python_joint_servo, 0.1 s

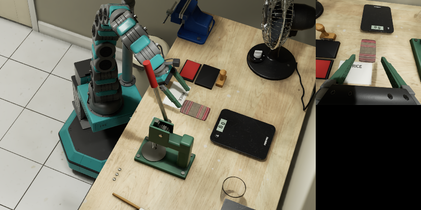R joints 8 -3 -5 18 -138 -28 -45, 481 177 940, 47 47 -74, 71 -71 0, 80. Torso joints 194. Camera 1593 -474 2512, -55 27 -79, 38 92 5
arm.servo_j([0.146, -0.046, -0.088, 0.321, -2.405, -0.496, -0.778])
arm.gripper.move(0.080)
torso.move(0.194)

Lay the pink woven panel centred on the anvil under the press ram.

arm.servo_j([0.140, -0.047, -0.092, 0.325, -2.400, -0.490, -0.783])
